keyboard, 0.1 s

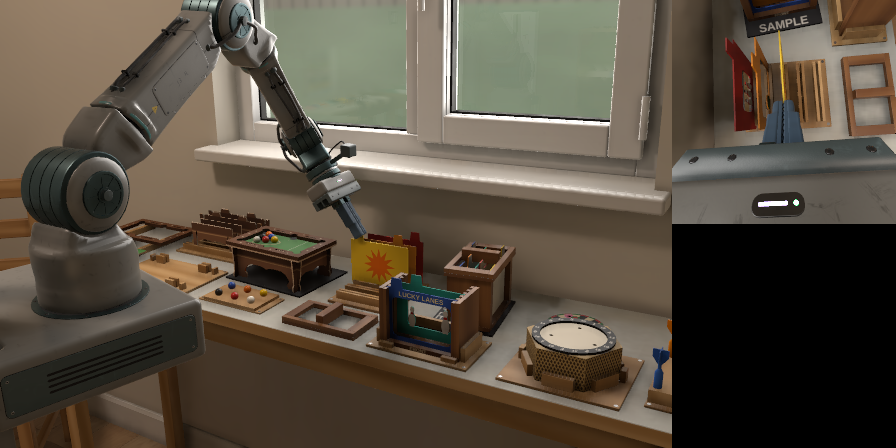R 30 451 1412, 48 82 -31, -54 0 -84, 1. Base. Camera 578, -1 29 96, 100 3 0

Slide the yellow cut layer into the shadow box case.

> d1 r21 s2 x1
